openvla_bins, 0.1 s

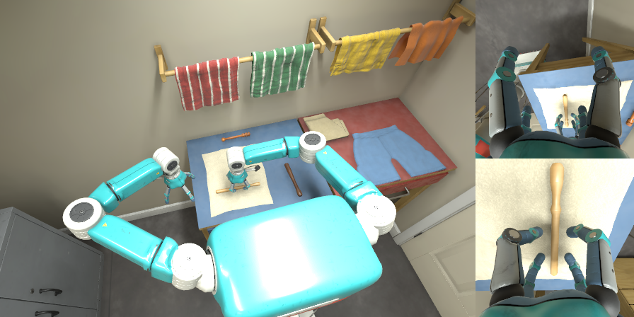R 3 118 1158, 5 56 83, -54 71 -45, 52, tips 0 -33 123, 32 0 123, 0 33 123, -33 0 123. L -236 126 1048, 5 56 82, -75 -52 40, 126, tips 0 73 123, 73 0 123, 0 -73 123, -73 0 123. Base. Camera 1868, -5 -56 -83

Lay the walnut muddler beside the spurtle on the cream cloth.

130 125 124 128 124 122 106 128 128 128 128 128 128 128 128 128 128 128 128 128 128 128 128 128 128 255 128 128 128 128 128 128 128 128 128 128 128 128 128 128 128
